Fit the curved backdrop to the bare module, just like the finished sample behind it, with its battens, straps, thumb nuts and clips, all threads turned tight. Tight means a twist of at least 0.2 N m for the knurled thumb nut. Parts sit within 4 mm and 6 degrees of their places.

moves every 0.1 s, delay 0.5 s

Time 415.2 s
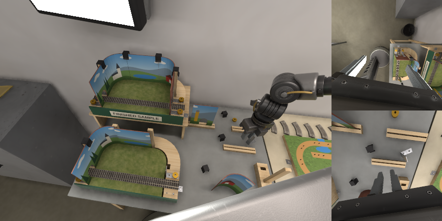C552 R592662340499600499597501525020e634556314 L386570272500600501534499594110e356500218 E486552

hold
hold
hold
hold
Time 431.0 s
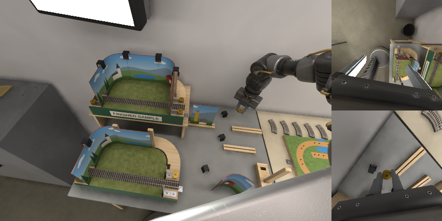C552 R597669382500600500574500433024e610563333 L386570272500600500534499594110e356500218 E486552

R462477472
R456474468
R453473466
R454473466
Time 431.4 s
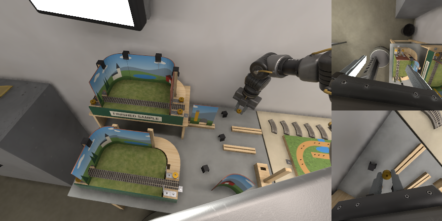C552 R593667380500600500574500433024e611562333 L386570272500600500534499594110e356500218 E486552

R457475468e490487508
R461477472
R467481477
R474485481
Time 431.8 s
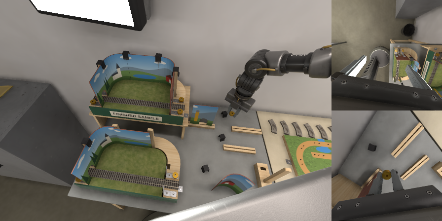C552 R577657368500600501574501433024e614556331 L386570272500600500534499594110e356500218 E486552

R482490487
R488493491
R494496495
hold
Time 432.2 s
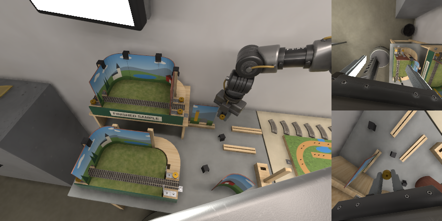C552 R560647355500600501574501433024e611551334 L386570272500600500534499594110e356500218 E486552

hold
R500500500
B499500500
B491500496
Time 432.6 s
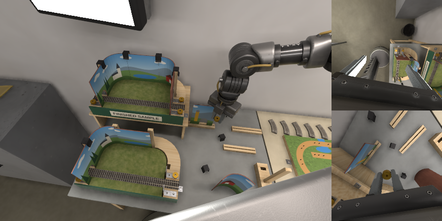C552 R553643350500600500574501433024e607549336 L386570272500600501534499594110e356500218 E486552

B477500490
R501499497 B462501484
B451501479
L504497491 B446501477
B446501478
